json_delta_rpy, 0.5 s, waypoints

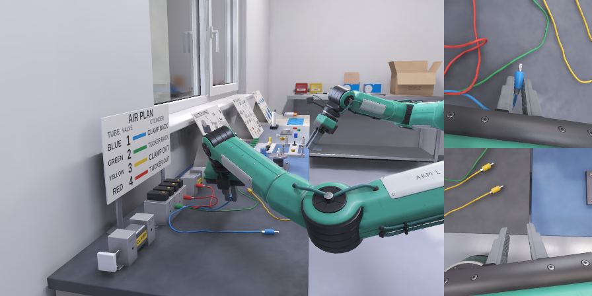R 536 -371 161, 49 13 -86, 25 -97 0, 28. L 731 7 72, 0 -49 -87, -100 -2 1, 13. Camera 451 945 430, 30 -93 -21, -95 -31 -1

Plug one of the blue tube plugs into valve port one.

{"right": {"position": {"x": -0.1, "y": 0.1, "z": 0.1}}, "left": {"position": {"x": 32.8, "y": 32.4, "z": -1.4}, "rotation": {"roll": 0.2, "pitch": -0.4, "yaw": 43.0}, "grip": 0.00}}
